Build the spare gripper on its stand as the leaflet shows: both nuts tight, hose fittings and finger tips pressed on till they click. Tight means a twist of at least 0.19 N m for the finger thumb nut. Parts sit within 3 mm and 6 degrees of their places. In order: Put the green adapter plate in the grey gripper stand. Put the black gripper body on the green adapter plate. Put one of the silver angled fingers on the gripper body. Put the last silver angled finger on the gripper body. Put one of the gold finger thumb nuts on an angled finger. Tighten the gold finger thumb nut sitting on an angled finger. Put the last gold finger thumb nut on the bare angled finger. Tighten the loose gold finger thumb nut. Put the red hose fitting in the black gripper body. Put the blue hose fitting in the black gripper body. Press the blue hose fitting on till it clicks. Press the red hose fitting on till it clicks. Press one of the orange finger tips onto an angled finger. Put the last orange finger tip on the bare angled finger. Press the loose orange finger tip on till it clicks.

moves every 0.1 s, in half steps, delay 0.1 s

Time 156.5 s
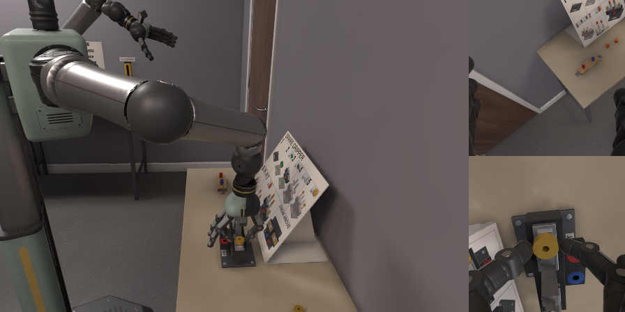C524 R508637423496600500400496495026t500477644i523579645m500521646r477578645e472533370 L428530592580556479453538421126t500576645i523426647m500426647r477426647e311535609

Rt500499501i500511494m500502501r500512494
Ri500517490r500514492
Ri500516490m500501500r500517489
R500500500i500513491r500512492
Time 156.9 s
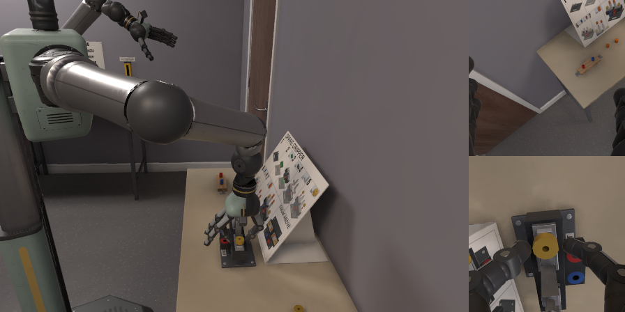C524 R508637423496600500400496495030t500475644i523591638m500523647r477589639e472533370 L428530592580556479453538421126t500576645i523426647m500426647r477426647e311535609

Ri500508494r500510492
Rt500499500i500506495r500506495
hold
Rr500502498
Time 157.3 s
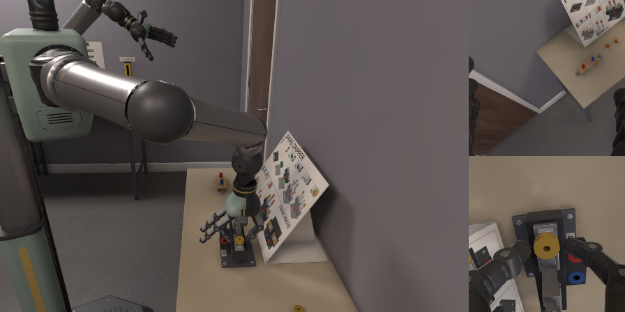C524 R509637423496600500400496495030t500475645i523601630m500523647r477601631e472533370 L428530592580556479453538421126t500576645i523426647m500426647r477426647e311535609

R498486496501498497500t500496500i500501499m500504500
R500466496499494494500r500501499
R514456479496486488500
R539466453494474479500
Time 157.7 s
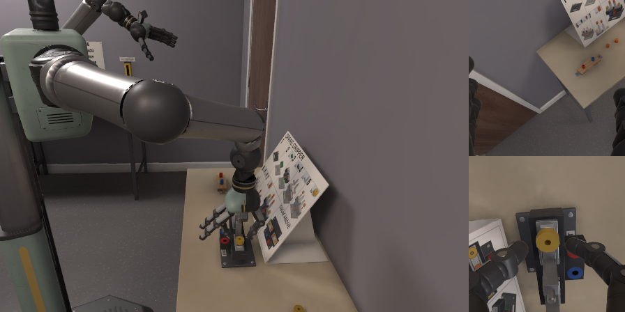C524 R509632423499600500400499491037t500472645i523602629m500526647r477602629e471533369 L428530592580556479453538421126t500576645i523426647m500426647r477426647e311535609

R557484435493466477500
R565500426492462480500
R568512422490462485500
R567520425492462493500
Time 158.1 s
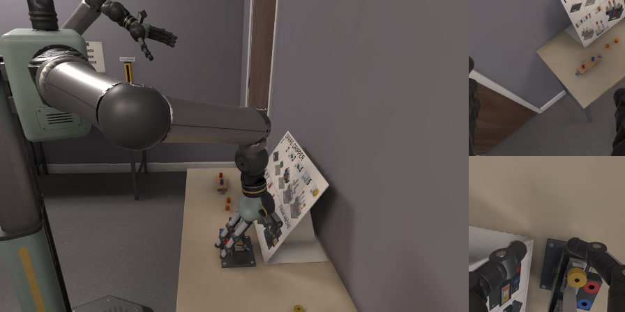C524 R522630408514599496407512466038t500471645i523602629m500527647r477602629e465533363 L428530592580556479453539421126t500576645i523426647m500426647r477426647e311535609

R568530427493460499500e513498512 Le501500502
R565538430492460506500
R558546439496462513500
R550562445498464521500
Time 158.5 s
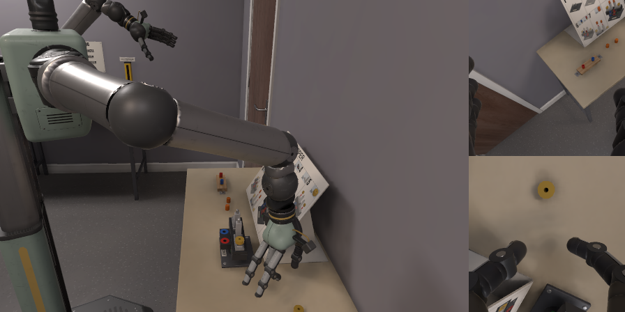C524 R537638393513599496421508439038t500471645i523602629m500527647r477602629e467533365 L428530592580556479453538421126t500576645i523426647m500426647r477426647e311535609

R539564458499468521500
R524558477499476516500
R510542488501486511500
R500518496500494504500
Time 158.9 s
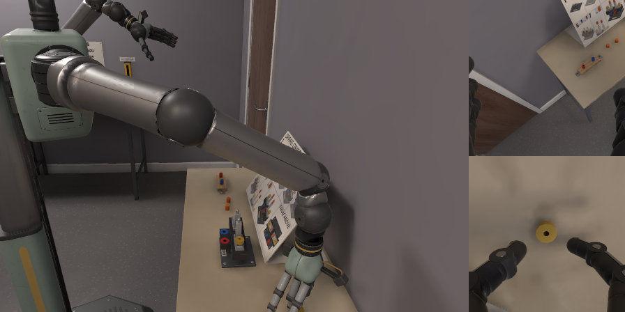C524 R544651386499600497435497424038t500471645i523602629m500527647r477602629e480538381 L429530592580556479453538421126t500576645i523426647m500426647r477426647e311535609

hold
hold
R497498499
R500502500500494500500
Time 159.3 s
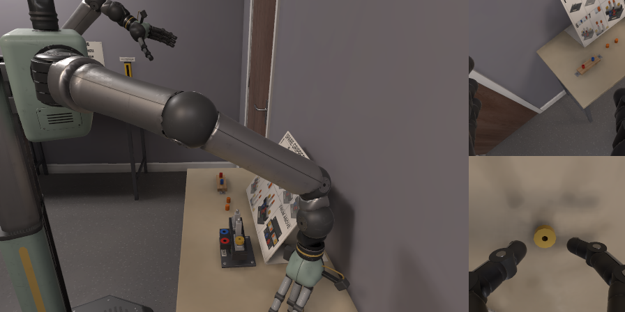C524 R544652385498600497436496423038t500471645i523602629m500527647r477602629e482540384 L428530592580556479453539421126t500576645i523426647m500426647r477426647e311535609

R498508501500480500500
R496512502499472498500e503510501
R496514500499470498500e500516500
R496516500500478500500t500502500m500497500e498520505
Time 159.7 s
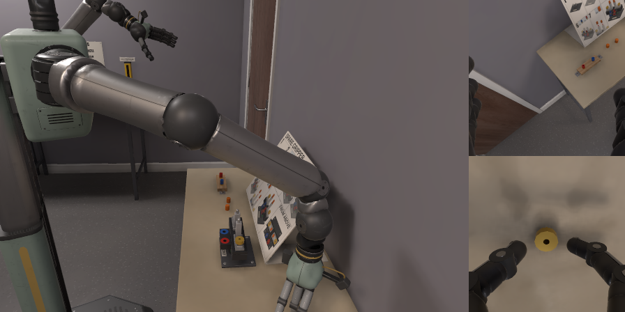C524 R544655386498600497449496414038t500471645i523602629m500527647r477602629e482541384 L429530592580556479452538421126t500576645i523426647m500426647r477426647e311535609

R497518499500490500500t500506500m500493500
R497516499t500509500m500490500
Rt500511500m500489500
R498500501t500511500m500495500
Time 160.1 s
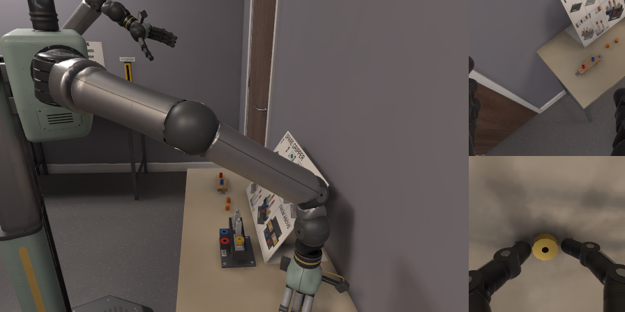C524 R544659385498600497455496411025t500477645i523602629m500520647r477602629e482545385 L428530592580556479453539421126t500576645i523426647m500426647r477426647e311535609

Rt500499500m500499499
Rt500502498i500499501m500491496r500499501
Rt500507497i500496503m500482493r500495504
Rt500512495i500494505m500480492r500494505
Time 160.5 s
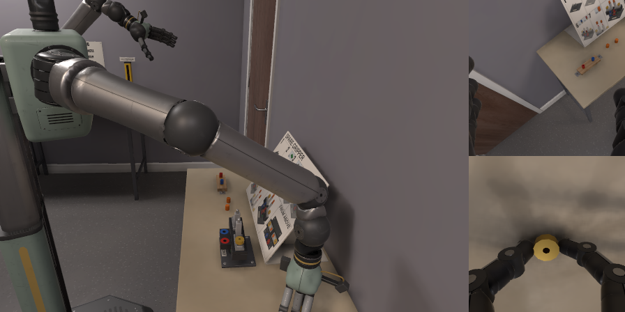C524 R544659385499600497455496411020t500479645i523602629m500517646r477602629e482545385 L428530592580556479453538421126t500576645i523426647m500426647r477426647e311535609

Ri500494505r500494505
Rt500513495i500494505r500494505
Ri500493505r500493505
Ri500493504r500493505
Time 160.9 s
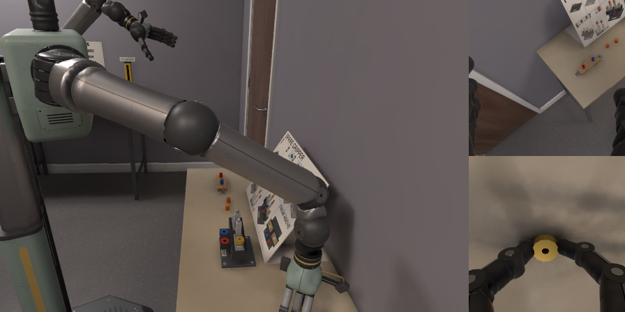C524 R544659385499600497455496411019t500480644i523595635m500516646r477595636e482545385 L428530592580556479453538421126t500576645i523426647m500426647r477426647e311535609

R494486501i500493504r500493504
R484462504500500496500i500493504r500493504
R465444511501500493500i500494503r500493504
R438438523500502491500i500495503r500493504
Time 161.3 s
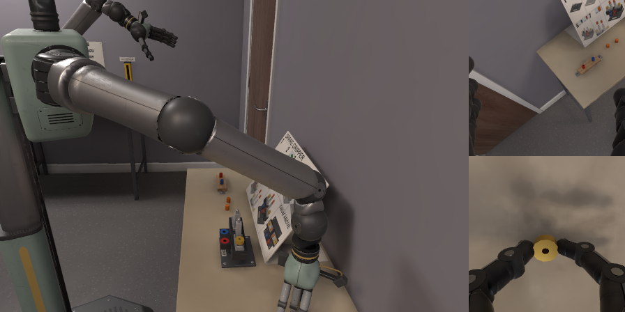C524 R542654386501600497455497411018t500480644i523586640m500516646r477586641e480542381 L429530592580556479452538421126t500576645i523426647m500426647r477426647e311535609

R419442535500502491500i500495503r500493503
R411452541501500493500
R409460547502500495500i500495503r500497501
R408466549502502495500
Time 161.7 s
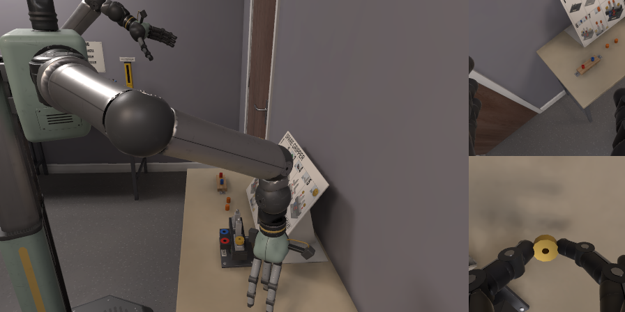C524 R525642394507600496454500411018t500480644i523581644m500516646r477578645e466536364 L428530592580556479453539421126t500576645i523426647m500426647r477426647e311535609

R412470552
R412472556501502497500
R414472560
R417474563
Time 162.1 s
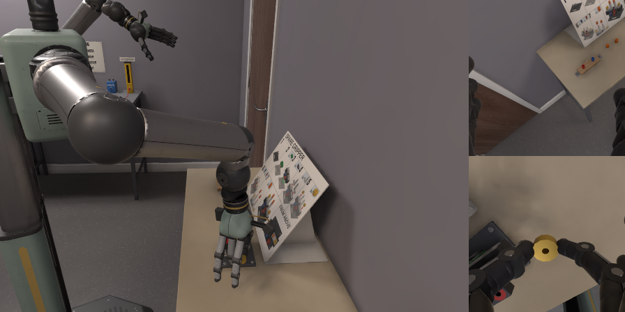C524 R506636405511599496453502412018t500480644i523578645m500516646r477578645e457536356 L428530592580556479452538421126t500576645i523426647m500426647r477426647e311535609

R425476568
R432478578502502504500
R445480586501502506500e559486546 Le498500501
R462482593e578482568
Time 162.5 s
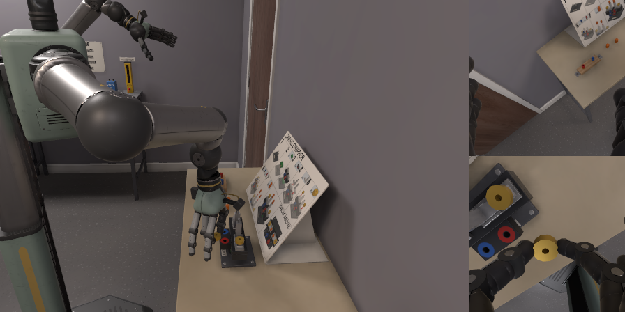C524 R491631421510599497452502412018t500480644i523577645m500516646r477578645e459535358 L428530592580556479453539421126t500576645i523426647m500426647r477426647e311535609

R489486598501502506500e583482583
R517494595500502509500e580486590
R546500586500502509500e569490591
R567508574501502511500e555494582
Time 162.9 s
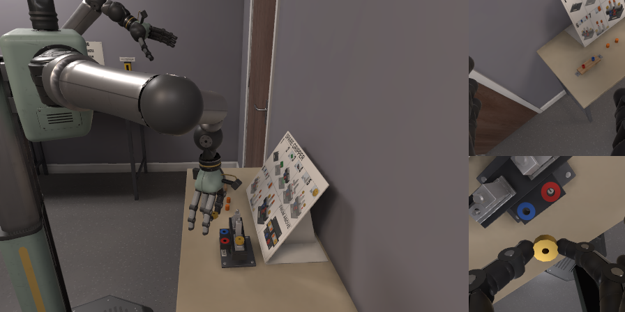C524 R491629442505600496451499413018t500480644i523577645m500516646r477578645e476532375 L428530592580556479453538421126t500576645i523426647m500426647r477426647e311535609

R571514556502500508500e541498571
R558522533501500506500
R538522517
R514510506
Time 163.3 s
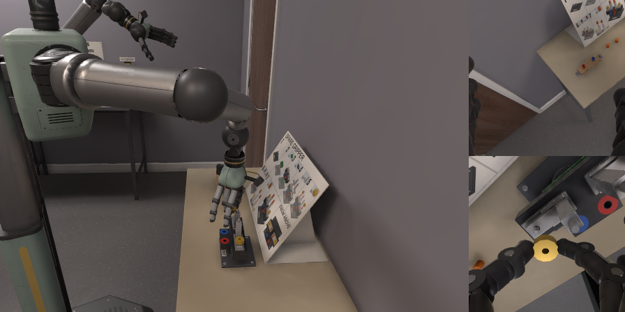C524 R505633453498600496450496413018t500480644i523577645m500516646r477578645e486531391 L428530592580556479453538421126t500576645i523426647m500426647r477426647e311535609

R502500499502500499500
hold
hold
hold
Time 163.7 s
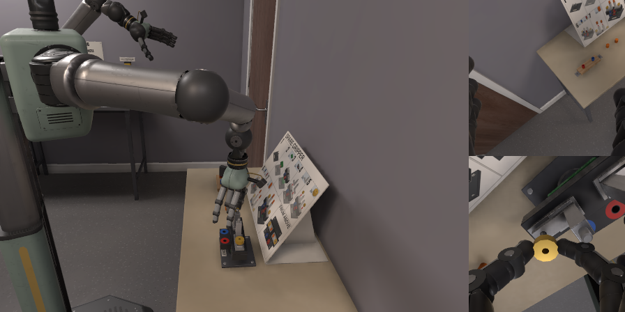C524 R506634454498600497451497413018t500480644i523577645m500516646r477578645e486532392 L428530592580556479453539421126t500576645i523426647m500426647r477426647e311535609

R502504499
R504506500
R503506501m500483494
R500504500
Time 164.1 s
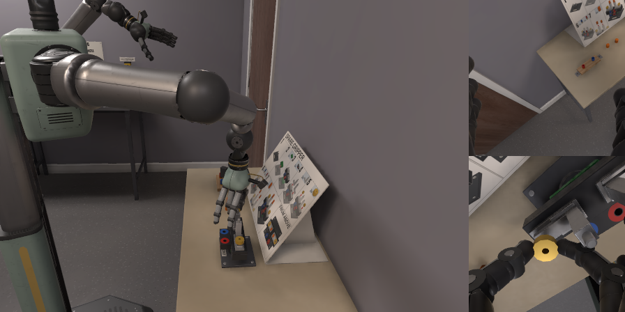C524 R507635454499600497450497413018t500480644i523577645m500516646r477578645e487532392 L428530592580556479453538421126t500576645i523426647m500426647r477426647e311535609

R497504499
R497504499
R499506498
R499506498
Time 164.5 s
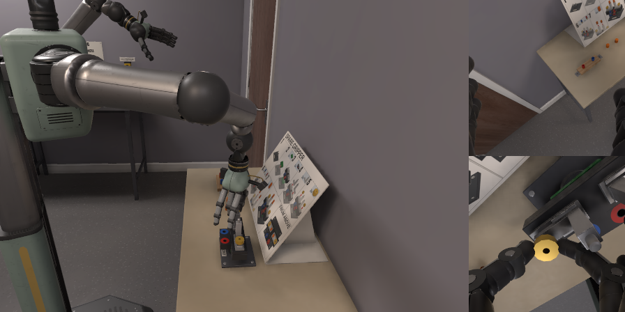C524 R507636454499600497451497413019t500480644i523577645m500517647r477578645e487533393 L428530592580556479453538421126t500576645i523426647m500426647r477426647e311535609

hold
hold
R499502498500510500500
R499502498500528500500
R499500498500560500500
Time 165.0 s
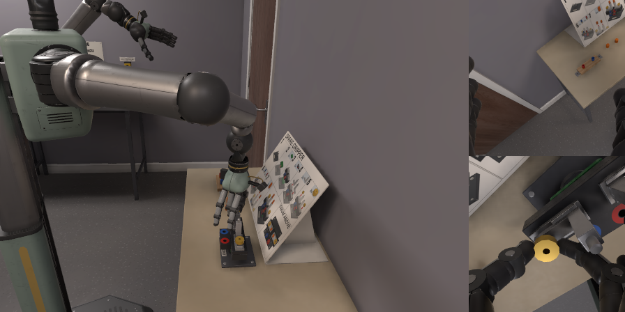C524 R507637454499600497448497415019t500480644i523577645m500517647r477578645e487533393 L428530592580556479453538421126t500576645i523426647m500426647r477426647e311535609

R499500498502588499500
R499502498503600501500
R499502498501606502500m500481492e498508496
R497500499500608500500
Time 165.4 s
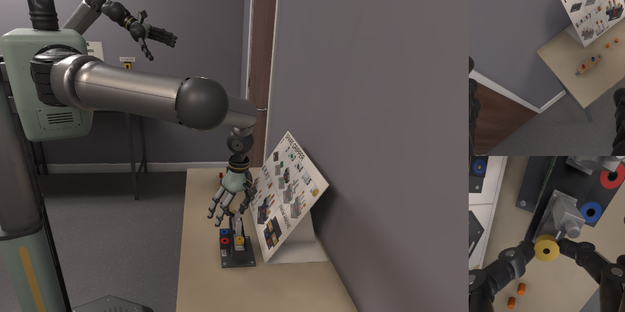C524 R507637454497600499410497456019t500480644i523577645m500517647r477578645e486536392 L428530592580556479453538421126t500576645i523426647m500426647r477426647e311535609

R497500499500608500500t500509497m500486495
R499502498503606501500t500503499m500495499
R500500500503598501500t500499500m500501500
R499500498503572501500e496504493
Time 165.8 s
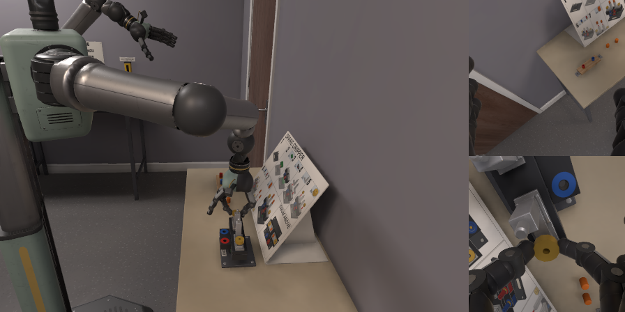C524 R506637454497600501406497534019t500480644i523577645m500517647r477578645e485538390 L428530592580556479453538421126t500576645i523426647m500426647r477426647e311535609

R499498498504534503500t500499500
R499498498501472502500m500501500
R499498498500418500500t500497500m500502500
R499498498500394500500m500502500
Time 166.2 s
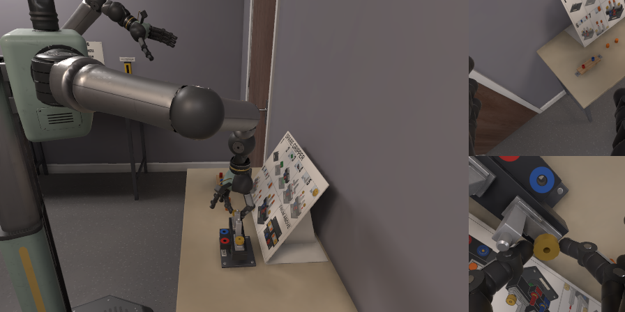C524 R507637454496600503416495555023t500478644i523577645m500519647r477578645e485538389 L428530592580556479453538421126t500576645i523426647m500426647r477426647e311535609

R499498498499388498500t500498500i500503499m500502500r500503499e509486518
R499498498499390498500i500514493m500503500r500514493
R497498499499388498500t500501501i500524484m500497500r500524485
R497500499500390500500t500504501r500520486e509484518
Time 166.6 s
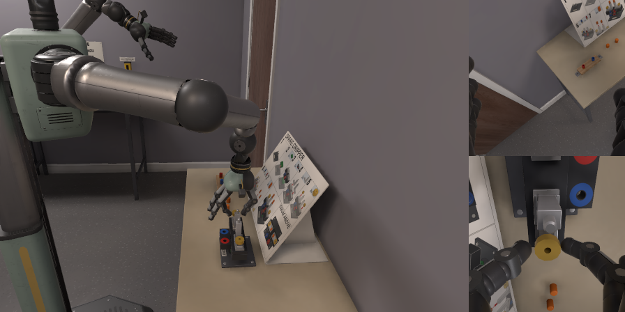C524 R507637454495600499403495476028t500476644i523583643m500522647r477583643e486536392 L428530592580556479453538421126t500576645i523426647m500426647r477426647e311535609

R499500498500396500500
R499498498499424498500t500502500m500496499
R499498498499464498500t500505498i500503497m500490496r500499501
R499498498500526500500t500503499i500504496m500498499r500501499
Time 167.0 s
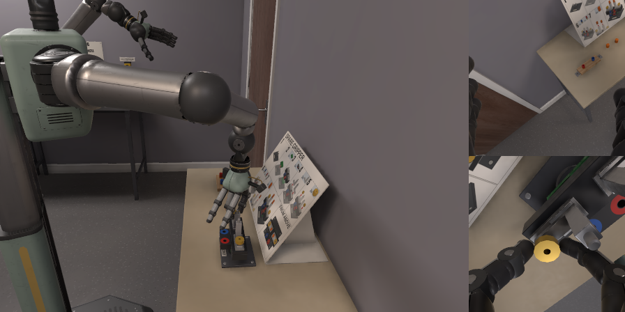C524 R507637454497600496443495418023t500479645i523598633m500519647r477602630e487533394 L428530592580556479453538421126t500576645i523426647m500426647r477426647e311535609

R499498498503582501500
R499498498503606501500t500503499m500495498r500501500
R497498499500612500500t500507498i500502498m500487496r500496504
R497498499500610500500t500511496i500499501m500480492r500494505e495506491
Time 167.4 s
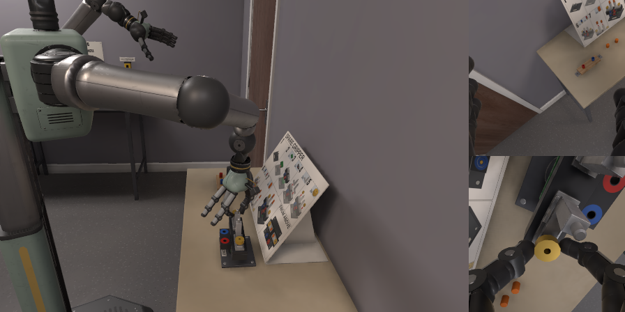C524 R507637454495600498413495451022t500480645i523598633m500519647r477603629e486535392 L428530592580556479453538421126t500576645i523426647m500426647r477426647e311535609

R499498498501610502500t500509497i500499501m500485495r500496503
R499498498501612502500t500503499i500501499m500496499r500502498
R499500498500606500500t500499500i500502498m500502500r500506495
R499498498500576500500m500502500r500504497
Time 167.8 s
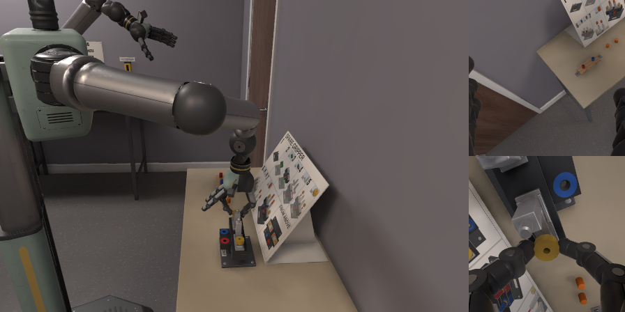C524 R507637454495600502405495532020t500480645i523596635m500517646r477598633e485537390 L428530592580556479453538421126t500576645i523426647m500426647r477426647e311535609

R497498499502536499500t500498500m500502500r500502498
R497500499500474500500
R497500499500418500500t500497500m500502500e507490514
R497498499500392500500i500504497
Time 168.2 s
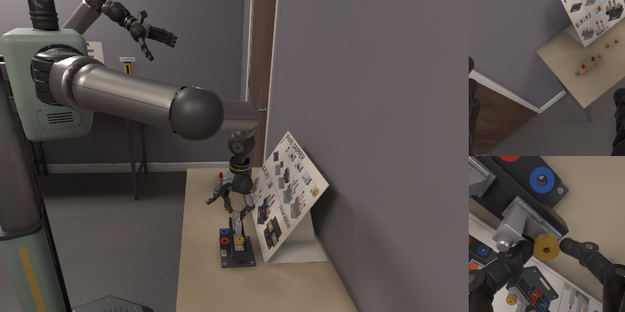C524 R507637454496600503416495555024t500478645i523594636m500520647r477601631e484539389 L428530592580556479453538421126t500576645i523426647m500426647r477426647e311535609

R499498498499390498500i500506495m500502500
R499500498499390498500i500505496e509488518
R499498498499390498500t500502500i500506494m500498500r500503497
R499498498499390498500t500505500m500495500
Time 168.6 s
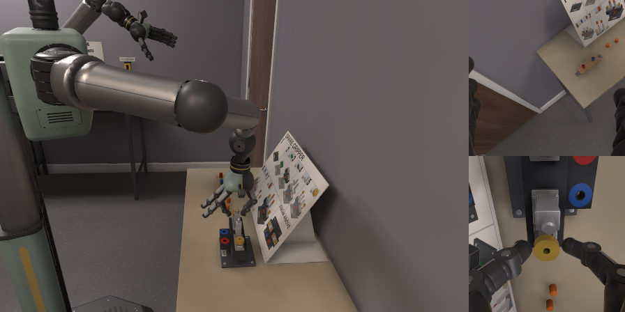C524 R507637454495600499403495476029t500476645i523597634m500522647r477599632e486536392 L428530592580556479453538421126t500576645i523426647m500426647r477426647e311535609

R497498499498394501500t500503499i500504497m500494498r500503498
R497500499498424501500t500501500i500504496m500499500r500504497
R499500498500464500500t500502499m500497499e504492507
R499498498502528499500t500507498i500499500m500490497r500499500
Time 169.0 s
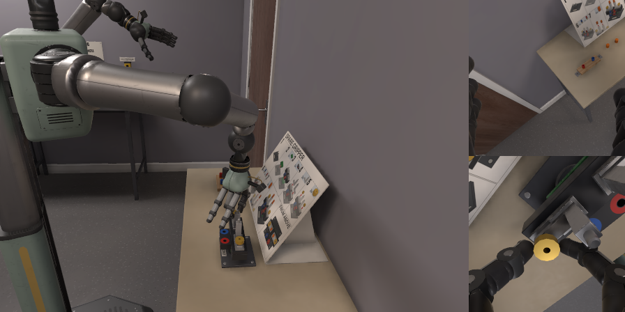C524 R506637454496600496444494418023t500479645i523600631m500519646r477601631e487534394 L428530592580556479453538421126t500576645i523426647m500426647r477426647e311535609

R499498498502582499500t500511497i500494505m500483494r500495504
R499498498500606500500t500512496m500481492r500493505
R499498498501610502500i500494505r500494504e495508491
R499498498503610501500t500512496i500493505m500481493r500497502
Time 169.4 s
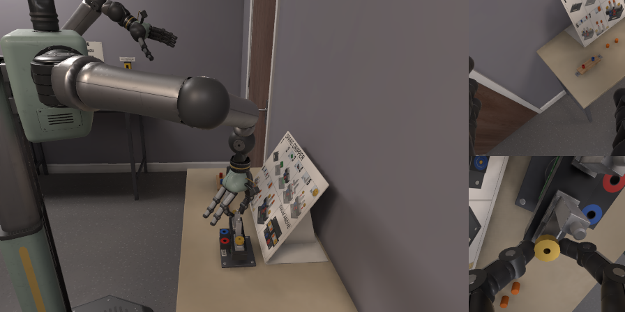C524 R507637454496600498413495451019t500481644i523597633m500518646r477594636e487535393 L428530592580556479453538421126t500576645i523426647m500426647r477426647e311536609

R497498499500612500500t500509497i500496503m500486495
R497498499500610500500t500503499i500501499m500495498r500503498
R499498498501604502500t500499500i500504497m500501500r500504497
R499498498503578501500e495504491
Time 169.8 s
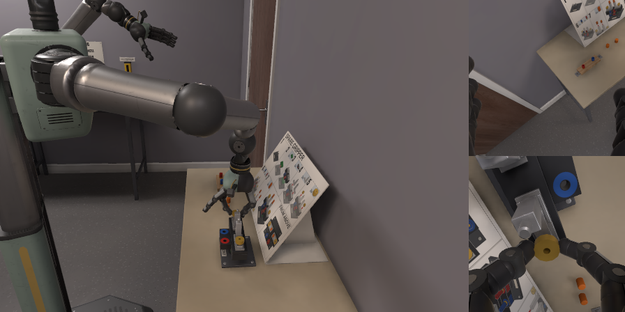C524 R507637454496600502405495532020t500480644i523592637m500518646r477587641e485538390 L428530592580556479453538421126t500576645i523426647m500426647r477426647e311535609

R497498499500538500500t500499500r500504497
R497498499500472500500t500499500m500500499
R497500499500418500500t500498500m500502500
R499498498499394498500t500498500m500502500
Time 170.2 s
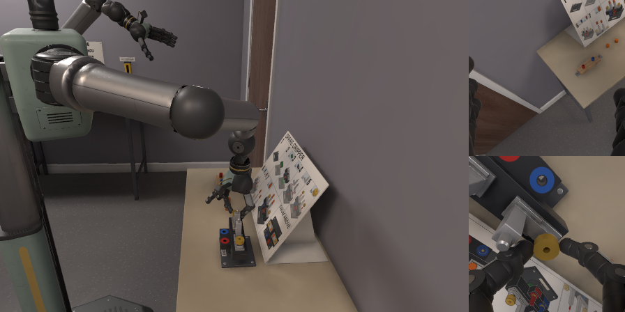C524 R507637454496600503416495554023t500478645i523596635m500519646r477588641e485538389 L428530592580556479453538421126t500576645i523426647m500426647r477426647e311535609

R499498498499388498500e509486518
R499500498499390498500i500502499m500501500r500507495
R497498499499396498500i500504497m500501500r500509493
R497498499500436500500t500499500i500504496m500501500r500506496
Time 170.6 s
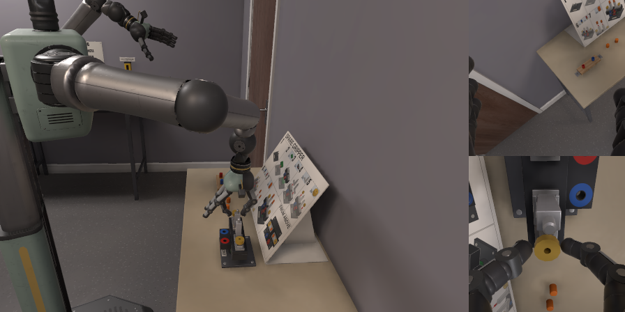C524 R507637454495600499403495476027t500477645i523597634m500521646r477589640e486536392 L428530592580556479453538421126t500576645i523426647m500426647r477426647e311535609

Ri500504497m500501500r500510492
R499500498500498500500
Ri500502498r500508493
R498498496500492500500t500501500i500501499m500499500
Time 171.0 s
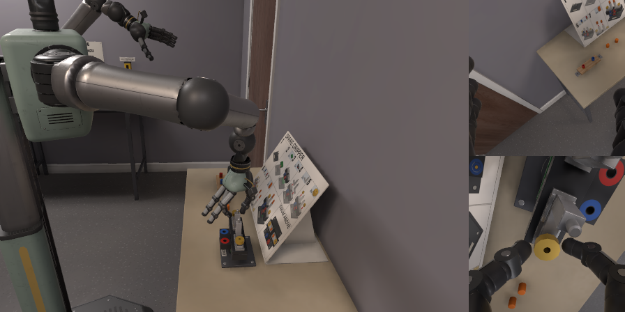C524 R507637454495600498414495450029t500476645i523602630m500522646r477598633e487535393 L428530592580556479453538421126t500576645i523426647m500426647r477426647e311535609

R498498496500454500500t500505500m500496500
R498498496499418498500e505486511
R499498498499428498500t500501500m500499500
R497496499500464500500t500503499i500498502m500495499r500498501
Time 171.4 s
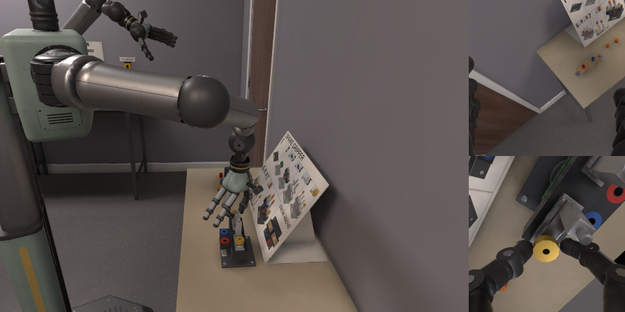C524 R507637454496600497434495425023t500478645i523603629m500520646r477602629e487534394 L428530592580556479453538421126t500576645i523426647m500426647r477426647e311535609

R497498499500528500500t500508497i500494505m500488496r500494505
R499498498502582499500t500510496i500494505m500485494r500494505
R499498498503606501500i500494505m500485494r500494505
R499498498501610502500t500510496i500494505m500484493r500494505e495510491
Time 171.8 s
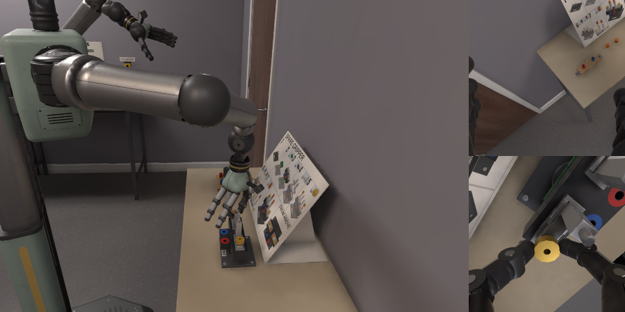C524 R507637454496600497425495434020t500480644i523598633m500518646r477598633e487535393 L428530592580556479453538421126t500576645i523426647m500426647r477426647e311535609

R497498499501612502500i500493505r500493505
R498498501500612500500t500508497i500496503m500487495r500496503
R498496501500610500500t500503499i500501499m500496499r500501499e495508491
R497496499502604499500t500499500i500505497m500501500r500504497
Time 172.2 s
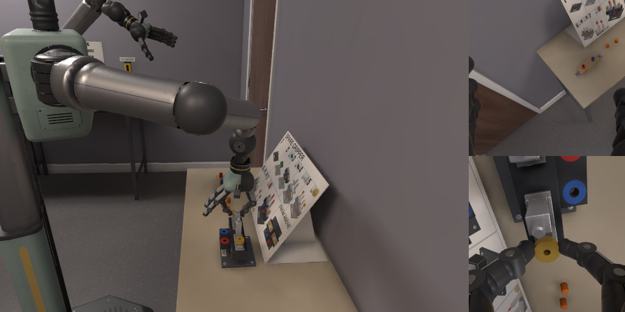C524 R506637454495600501401495512019t500480644i523591638m500517645r477591638e485537390 L428530592580556479453538421126t500576645i523426647m500426647r477426647e311535609

R499498498502576499500r500504497
R499498498501536502500t500499500m500501500
R499500498500474500500t500499500
R499500498499418498500t500498500m500501500e506492512
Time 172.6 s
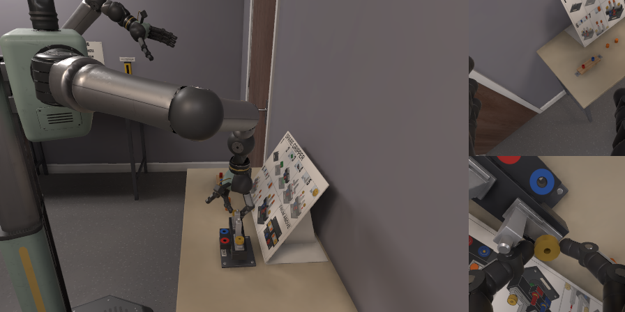C524 R506636454496600503422495562023t500479644i523596635m500520646r477595636e484539388 L428530592580556479453538421126t500576645i523426647m500426647r477426647e311535609

R497498499499394498500
R497498499500390500500t500499500
R496500497498390501500i500502498m500501500r500502498e510488520
R499498498499390498500t500500501i500507494m500500501r500508494
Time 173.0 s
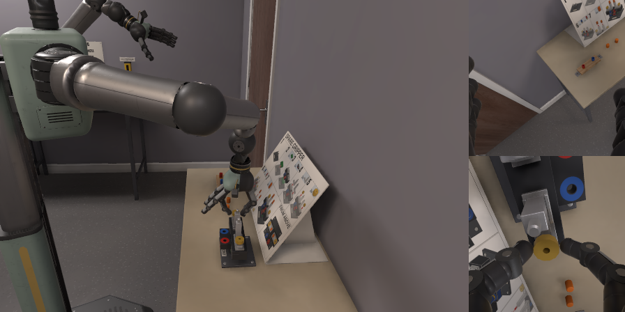C524 R506636454495600501400495497025t500477644i523596635m500520646r477595635e485537390 L428530592580556479453538421126t500576645i523426647m500426647r477426647e311535609

R500498500499388498500t500499500
R497498499499396498500t500503500i500503498m500494499r500503497e510486515
R499498498500424500500t500508498i500497502m500487496r500496503
R499498498500462500500t500502500i500500499m500498500r500501499
